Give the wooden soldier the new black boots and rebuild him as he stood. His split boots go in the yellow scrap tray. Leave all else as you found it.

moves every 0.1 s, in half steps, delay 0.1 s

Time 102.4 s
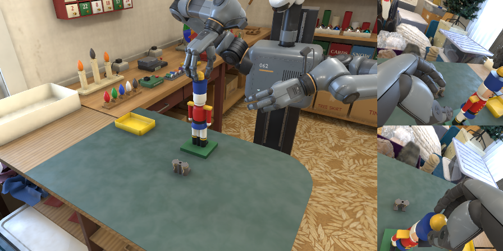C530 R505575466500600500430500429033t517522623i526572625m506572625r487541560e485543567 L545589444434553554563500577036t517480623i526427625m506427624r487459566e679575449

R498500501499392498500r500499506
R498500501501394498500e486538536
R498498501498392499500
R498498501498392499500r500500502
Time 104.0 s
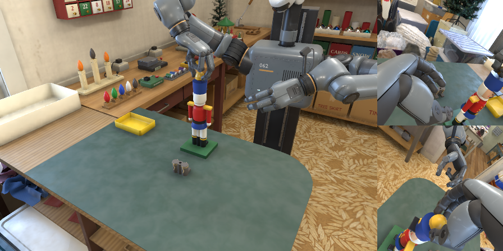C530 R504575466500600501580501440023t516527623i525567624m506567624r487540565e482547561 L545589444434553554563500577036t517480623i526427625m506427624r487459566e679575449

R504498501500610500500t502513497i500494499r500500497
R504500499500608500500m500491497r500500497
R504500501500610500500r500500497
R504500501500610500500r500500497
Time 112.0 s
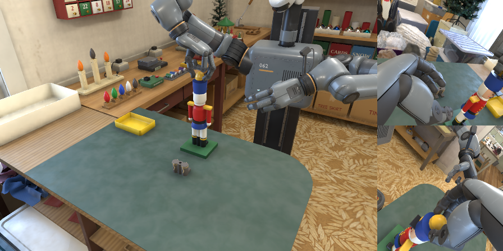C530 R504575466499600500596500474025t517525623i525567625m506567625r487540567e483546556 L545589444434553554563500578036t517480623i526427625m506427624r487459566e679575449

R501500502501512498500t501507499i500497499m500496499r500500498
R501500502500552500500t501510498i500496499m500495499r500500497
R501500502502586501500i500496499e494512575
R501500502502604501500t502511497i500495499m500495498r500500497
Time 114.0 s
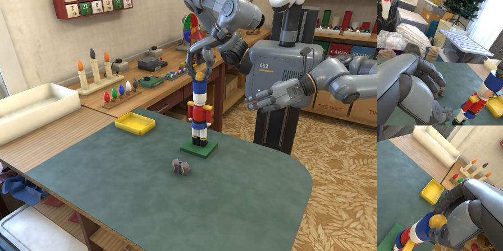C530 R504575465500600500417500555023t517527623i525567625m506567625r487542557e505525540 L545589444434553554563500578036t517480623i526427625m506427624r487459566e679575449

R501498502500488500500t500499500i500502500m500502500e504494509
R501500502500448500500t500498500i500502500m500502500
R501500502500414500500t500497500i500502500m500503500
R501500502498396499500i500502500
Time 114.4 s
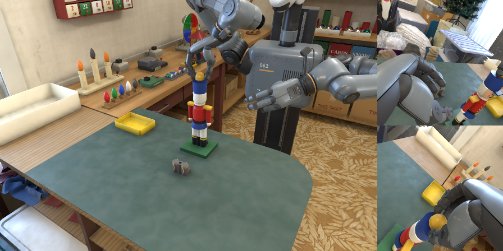C530 R504575465500600500403500524029t516524623i526570625m506570625r487542557e501526546 L545589444434553554563500577036t517480623i526427625m506427624r487459566e679575449

R501500502498392499500e441542582
R501500502498392499500t500499500m500501500r500499504
R504500501500390500500t500499500r500499505
R501500502500390500500t500499500i500501500r500499505
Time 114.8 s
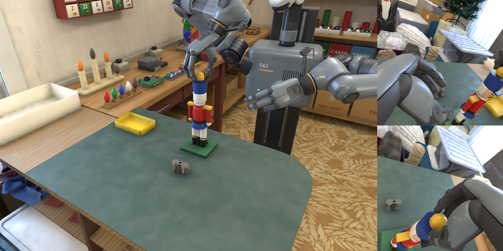C530 R505575466500600500411500454032t516523623i526571625m506571625r487541559e491534559 L545589445434553554563500577036t517480623i526427625m506427624r487459566e679575449

R499500502498392499500t500499500r500499505
R498500501499392498500
R498500501499392498500
R498498501498392499500r500500501
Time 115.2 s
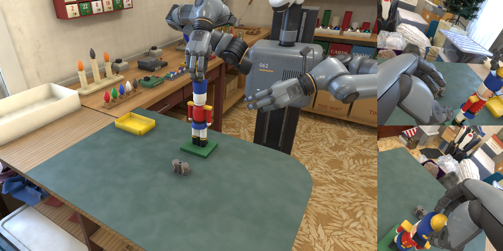C530 R505575466500600501474501403033t516522623i526572625m506572625r487540565e482549573 L545589445434553554563500577036t517480623i526427625m506427624r487459566e679575449

R498500501500392500500r500500501
R496500499501392498500r500500501e503482474
R497500497501392498500r500500501
R498498499501392498500t500504500i500495500m500495500
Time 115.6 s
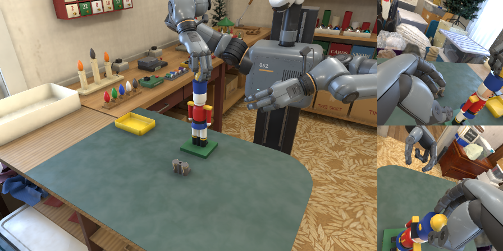C530 R504575466499600500553500415033t516522623i526572625m506572625r487540566e481551572 L545589445434553554563500578036t517480623i526427625m506427624r487459566e679575449

R501500498501390498500
R501500498501404498500i500495500m500495500e510476418
R500500500502430501500t500503501i500495500m500500499
R501498502500460500500t500499500i500499499m500499499
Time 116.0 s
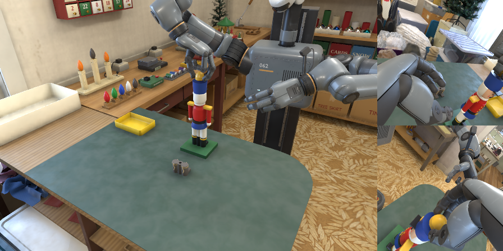C530 R504575466500600500598500479025t516525624i525567625m506568625r487540566e483545553 L545589444434553554563500578036t517480623i526427625m506427624r487459566e679575449

R501500502501484498500t501505499i500497499m500496499r500500499
Rt501511497i500496499m500494499r500500497
R500500500502500501500t501507499i500498500m500497500
R500500500t501507499i500498500m500496499r500500497
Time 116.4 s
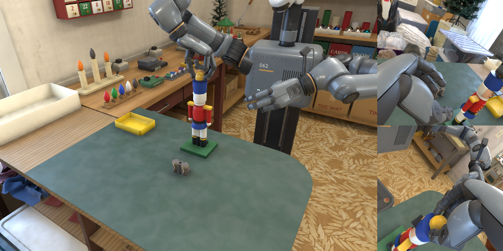C530 R504575466501600500599499486023t517526623i525566624m506566624r487540564e483545551 L545589445434553554563500578036t517480623i526427625m506427624r487459566e679575449

Rt501508498i500497499r500500497
Rt501509498i500496499m500495498r500500497
Rt501511497i500494499m500493498r500500497
Rr500500497
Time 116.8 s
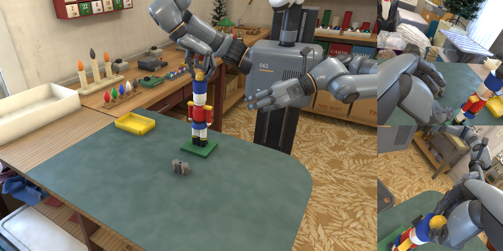C530 R504575466500600500599500486023t517527623i525566624m506566624r487540561e483545551 L545589445434553554563500577036t517480623i526427625m506427624r487459566e679575449

R498502501
Ri500495499r500501498
Rt501512498
Rt501513497i500494498m500492497r500501499
R498502499500504500500t501515496i499493498m500491497r500501499
R500502500500520500500r500501499
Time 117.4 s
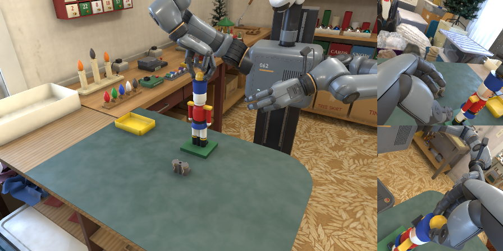C530 R504575466500600500599500486022t517527623i525565625m506566625r487541557e483545551 L545589445434553554563500577036t517480623i526427625m506427624r487459566e679575449

R500500500500540500500r500501499
R500500500499570502500
R500502500499596502500e496516584
R499502502500606500500
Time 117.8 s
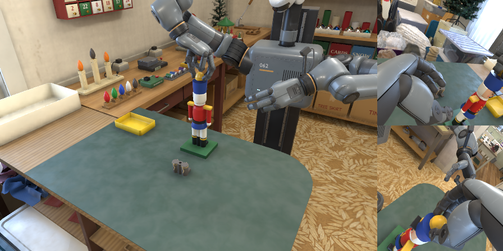C530 R504575466500600500590501456022t516527623i525565625m506566625r486543556e482547559 L545589444434553554563500577036t517480623i526427625m506427624r487459566e679575449

R499502502501606498500
R500502500500610500500
R502502501500608500500
R502502501500610500500
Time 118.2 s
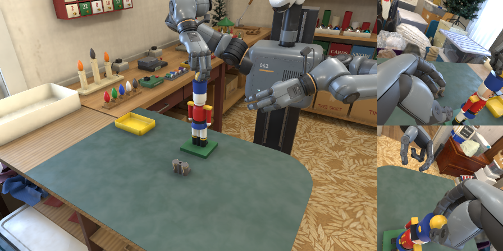C530 R504575466500600501530501405022t516527623i525565625m506566625r486543556e481552573 L545589444434553554563500577036t517480623i526427625m506427624r487459566e679575449

R502502501502610501500e512470487
R502502501501608502500
R501502502501610502500
R499502502502610501500e538430436
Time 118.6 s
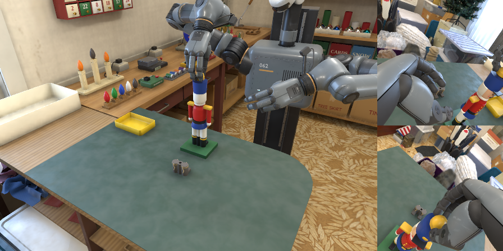C530 R504575466501600500450500414022t516527623i525565625m506566625r486543556e483547571 L545589444434553554563500577036t517480623i526427625m506427624r487459566e679575449

R498502499504612501500
R498502501504612501500e559430418
R499502502504610501500
R499502502502610501500e563454418
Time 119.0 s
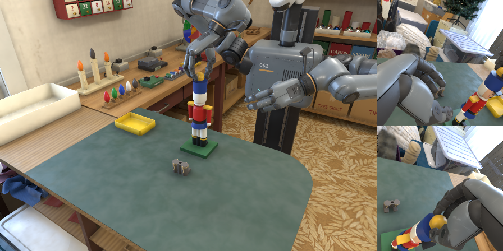C530 R504575465500600499401500490022t516527623i525565625m506566625r486543556e496529552 L545589444434553554563500577036t517480623i526427625m506427624r487459566e679575449

R499502502502604501500t501511498i500495499m500493498
R499502502502582501500t500504499i500498499m500498499
R501502502502552501500t500499500i500501500m500501500
R501502502502508499500t500499500i500501500m500501500
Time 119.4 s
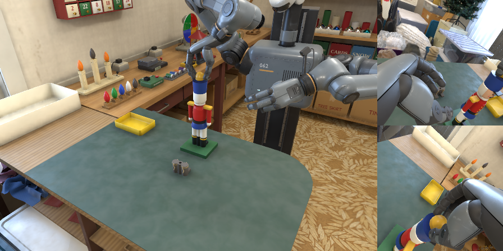C530 R504575465500600499414500551023t516527623i525565625m506566625r486543556e504525541 L545589444434553554563500577036t517480623i526427625m506427624r487459566e679575449

R501500502501468498500t500498500i500502500m500502500
R501500502500430500500t500498500i500502500m500502500e471508548
R504500501500404500500t500496500i500504500m500504500
R504500501498394499500
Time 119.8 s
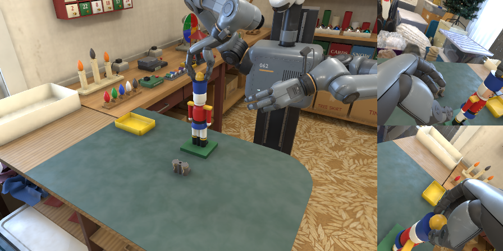C530 R504576465500600500406500534028t516524623i525568625m506569625r486543556e502526544 L545589444434553554563500577036t517480623i526427625m506427624r487459566e679575449

R501500502498390499500t500498500e438550583 L500500500
R499500502498390499500i500501500m500501500r500499502
R501498502498392499500r500498506
R501498504498392499500r500498508
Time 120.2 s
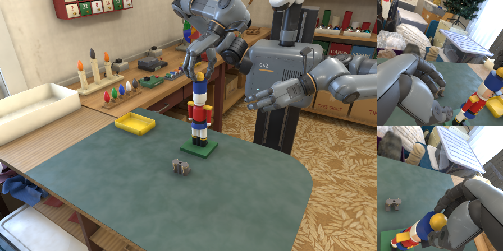C530 R504576466500600500411500454033t516522623i526572625m506572625r486542557e489537561 L545589445434553554563500577036t517480623i526427625m506427624r487459566e679574449

R499500502500390500500
R498500501501392498500t501500500r500500504
R498500501499392498500
R496500501499392498500r500500502e497512510 L500500500
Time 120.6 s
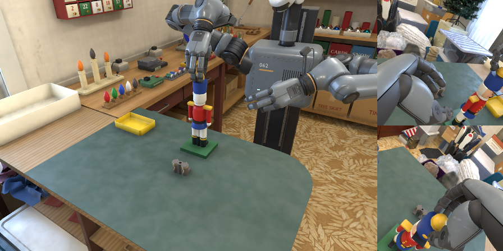C530 R505576466499600501474501403034t516521623i526572625m506572625r487540565e482551573 L545589445434553554563500577036t517480623i526427625m506427624r487459566e679574449

R496500499499392498500
R498498499501394498500
R498500499500392500500t500503500i500497500m500497500
R499500498500390500500t500505500i500495500m500494500e506468423
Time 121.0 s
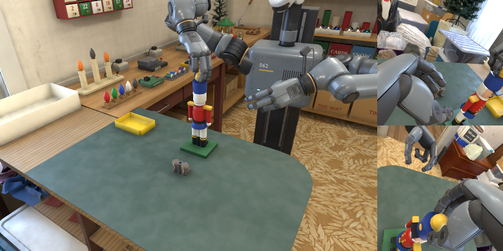C530 R504576467499600500553501415034t517521623i526572625m506572625r487540567e481551571 L545589445434553554563500578036t517480623i526427625m506427624r487459566e679575449

R499498498501396498500i499495500
R501498498501418498500t500504500i499495500m500500499
R500500500502448499500t500504500i500500499m500501499
R499500502502492501500t500503499i500498499m500497499
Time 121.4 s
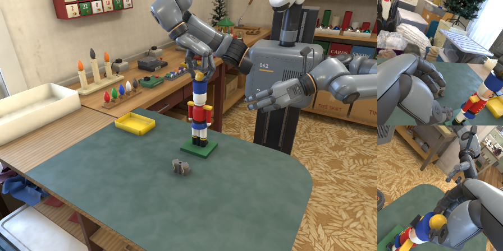C530 R504576466500600499598500478025t517526624i525567625m506568624r487540567e483546553 L545589444434553554563500578036t517480623i526427625m506427624r487459566e679575449

R499500502500532500500t500509498i500495499m500493499r500500498e500498531
R501500502500570500500t501514496i499491498m500491498r500500497
R501500502500596500500
R501500502500608500500t502515496m500491497r500500497
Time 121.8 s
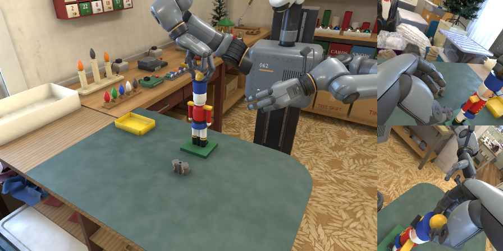C530 R504576466500600500590500457023t516527623i525566624m506567625r487540565e482546559 L545589444434553554563500577036t517480623i526427625m506427624r487459566e679574449

R501500502500608500500r500500497
R504500501500610500500i499492498r500500497
R504500501500610500500r500500497e504508530
R504500501500608500500
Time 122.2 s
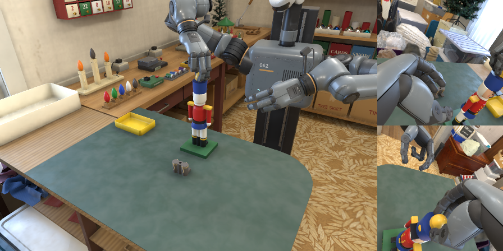C530 R504576466500600501520501402022t516528623i525566624m506567625r487540561e482552575 L545589444434553554563500577036t517480623i526427625m506427624r487459566e679575449

R504500501500610500500t503514496r500501497
R502500501500610500500
R500500500499610502500
R501500498501610502500r500501499
